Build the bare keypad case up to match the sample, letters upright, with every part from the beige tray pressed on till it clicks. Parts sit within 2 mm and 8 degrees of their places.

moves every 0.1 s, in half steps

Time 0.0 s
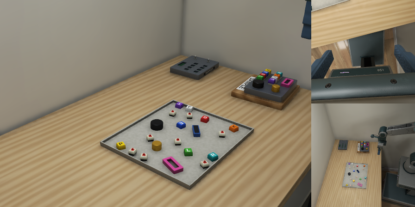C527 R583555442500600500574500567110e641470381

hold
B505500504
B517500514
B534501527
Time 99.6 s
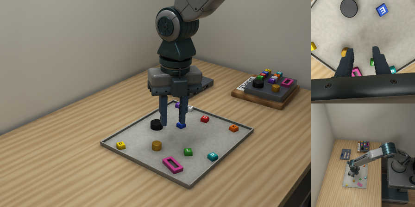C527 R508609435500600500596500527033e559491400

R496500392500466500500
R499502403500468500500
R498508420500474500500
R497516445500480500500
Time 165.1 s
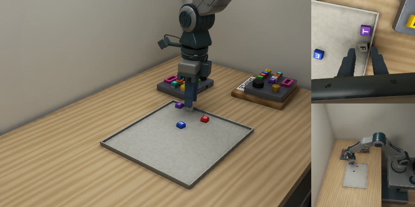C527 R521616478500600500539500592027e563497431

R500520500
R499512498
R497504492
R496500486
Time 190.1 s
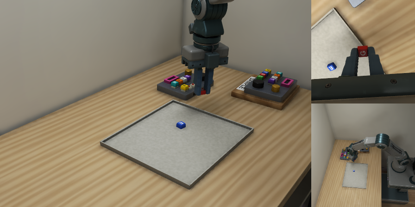C527 R528608480500600500594500534017e563493423

R496500538500536500500
R496500538500536500500
R495500537501536502500
R495500537501536502500
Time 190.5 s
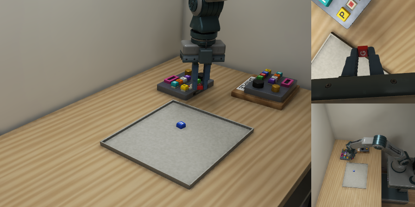C527 R527608487500600500600500508017e560497426

R495500537500536500500
R496500538500536500500
R496500538500536500500
R495500537500536500500
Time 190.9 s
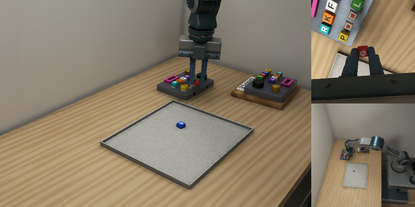C527 R526608495500600500598500482017e557501429

R495500537500536500500
R495502537500536500500
R496502538500536500500
R496504538500536500500
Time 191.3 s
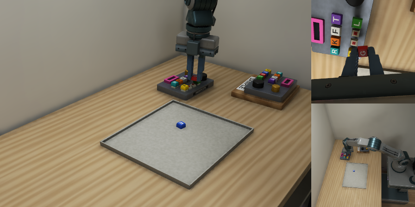C527 R525608503500600500590500457017e554507433

R497506535500536500500
R498514525503532501500
R498522516503524501500
R499516506500514500500
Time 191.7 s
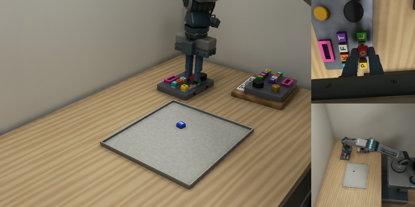C527 R525611508500600501578501437017e552512436

hold
hold
hold
R499504498500500500490
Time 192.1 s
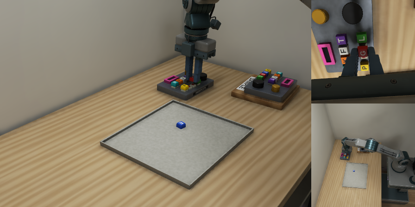C527 R525612509500600500576500436017e551512437

R500510500
R500512500
R500510500
R500508500
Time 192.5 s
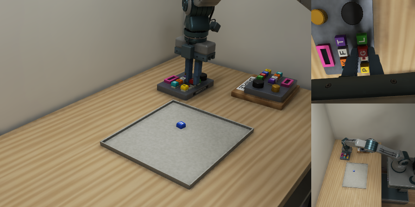C527 R525614509500600500576500435017e551513437

R500510500
R500510500e492510498
R500512500
R500514500
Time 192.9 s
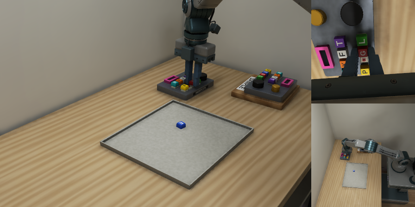C527 R524615509500600500576500435017e550514437

R500518500
hold
R499514498
R499506498
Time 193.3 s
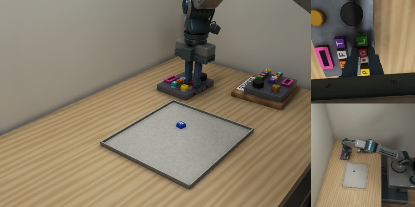C527 R525615509500600500576501436017e550515437

R499496498
R500494500
hold
R499494498
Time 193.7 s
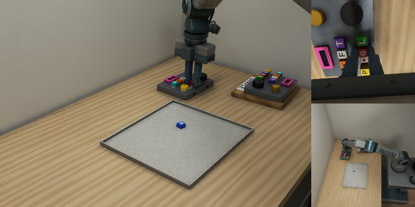C527 R524615509500600500576500435017e550514437

hold
R499494498500498500510
R500496500500498500507
hold
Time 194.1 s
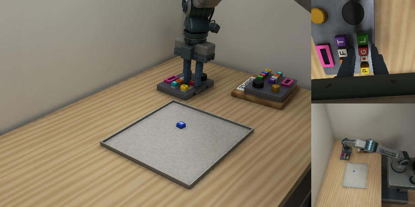C527 R524614509500600500577500436027e550514437

hold
R503500501
hold
hold
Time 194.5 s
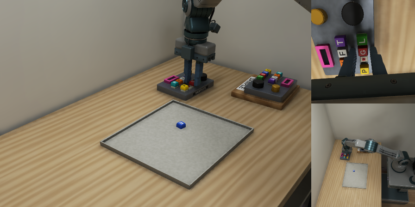C527 R525614509500600500577500436024e550514437

hold
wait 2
R497480492500502500500
R495464482500502500503
R489466450500504500500
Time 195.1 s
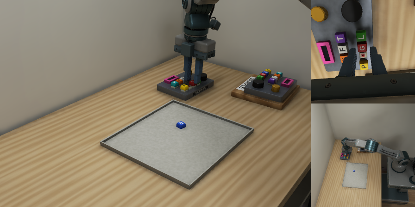C527 R524611507500600500576500435027e551511435

R482482418500506500500
R478494400500508500500
R478498397500508500500
R478500397499508498500
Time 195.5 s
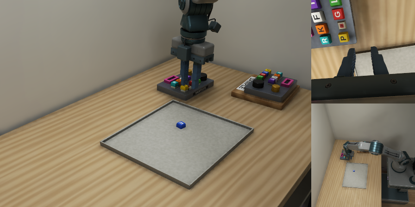C527 R520609488499600500573501432027e551504421

R476498398499508498500
R478498400500508500500
R481500405500508500500e504482430
R483504416500506500500
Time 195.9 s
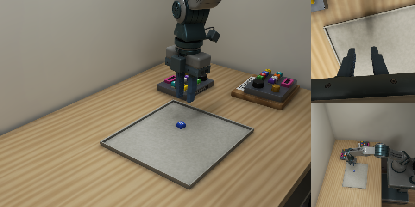C527 R516609467500600500569500427027e552499406

R485508429500506500500
R490516452
R494520473499502498500
R498516489
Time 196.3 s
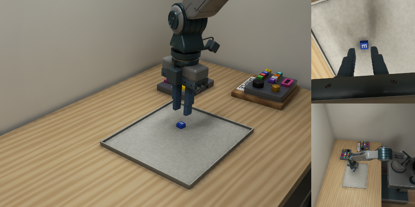C527 R514611456500600500567500425027e552499400

hold
hold
hold
R501518502
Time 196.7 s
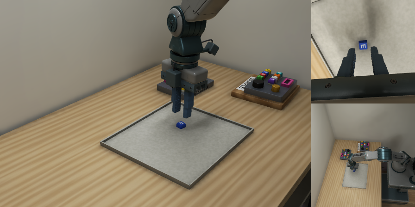C527 R514612456500600500567500425027e551499400

R504534502
R504540502
R501532502
R500522500
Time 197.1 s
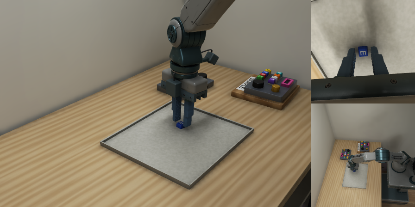C527 R514619456500600500567500425027e548502402

R500514500
hold
hold
R500500500500502500494
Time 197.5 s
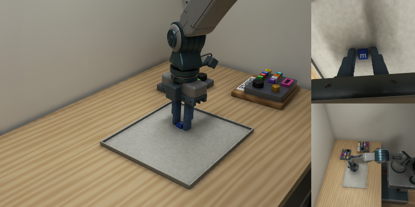C527 R514621456500600500567500425027e548503402

hold
R500500500500500500494
hold
R501500502500500500494
hold
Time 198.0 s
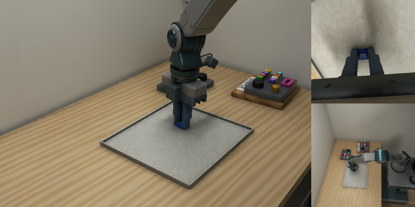C527 R514621456500600500566500425017e548503402

R500500500
hold
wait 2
R500482500500494500500
R501468502500486500500
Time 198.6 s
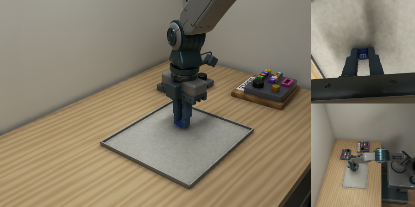C527 R514619456500600500568500427017e548503402

R501466504501476502500
R502474506500468500500
R501480509500464500500
R503482512500462500500
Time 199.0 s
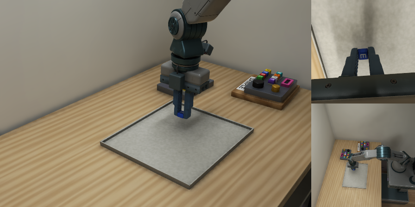C527 R514614458500600500583500445017e552498403

R503484515498462501500
R501486516498462501500
R502488518500462500500
R502488518500464500500
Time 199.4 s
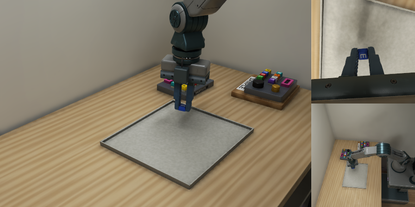C527 R515611461500600500595500470017e555496408

R503490519500464500500
R504492521500464500500
R504494521500462500500
R503494519500462500500e504500517
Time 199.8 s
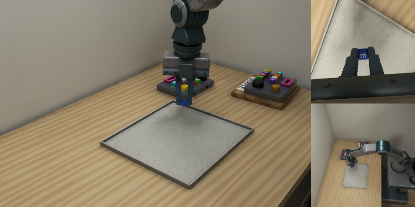C527 R516609466500600500600500496017e557495412

R504494521500462500500
R504496521500464500500
R504498524500464500500
R503500522500462500500
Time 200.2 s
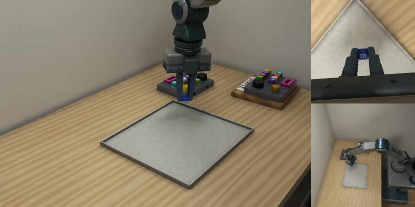C527 R516609470500600500597500523017e558495416

R503500522500462500500
R504500521500462500500
R504500521500464500500
R503500519501464502500
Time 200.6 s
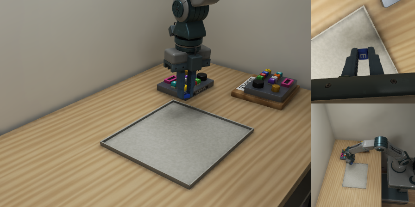C527 R517609475500600500588500548017e559495421

R504500521500462500500
R503498522500462500500
R503500522500462500500
R504500521500464500500
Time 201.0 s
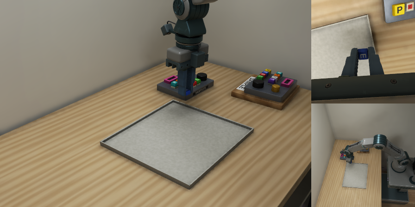C527 R517609479500600500571500571017e561496426

R504500521500464500500
R503500522500462500500
R503500522500462500500
R504500521500462500500
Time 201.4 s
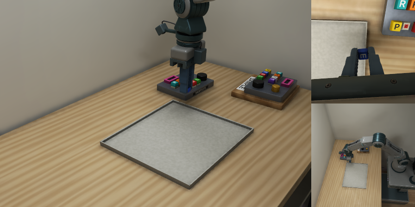C527 R518609484500600500549500587017e563497430

R504500521500464500500
R504500521501464502500
R503500522501462502500
R504500521500462500500
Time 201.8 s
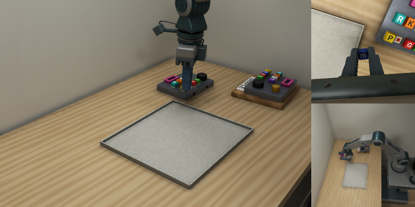C527 R519609488500600500524500597017e565497435

R504500521500464500500e504508517
R503500522500464500500e504506517
R503498522500462500500e506506520
R503500522500462500500e509506521
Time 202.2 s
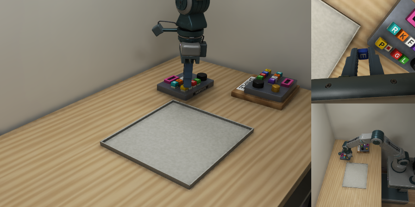C527 R519608493500600500497500600017e566499439

R504500521500462500500e509506521
R504500521500464500500e510506520
R504500521500464500500e510506520
R504500521500462500500e510508520
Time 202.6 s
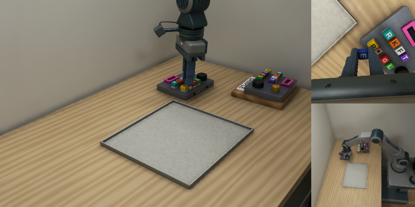C527 R520609497501600500470500595017e568500443

R503500522501462502500e510506520
R503500522501464502500e509508521
R504502521500464500500e509508521
R504504521500462500500e509510521
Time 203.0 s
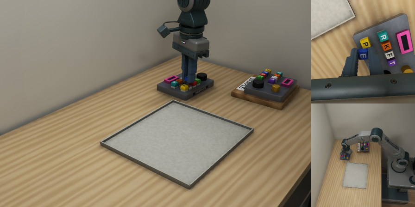C527 R521609502500600500445500584017e570502447

R504504521500462500500e507510522
R503508519500464500500e506512520
R502514513500468500500
R501520504500474500500
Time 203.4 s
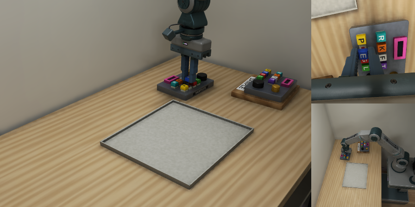C527 R521611505501600500426500567017e571504451

R500512500501486502500
R500504500
R500500500500500500500
R500500500
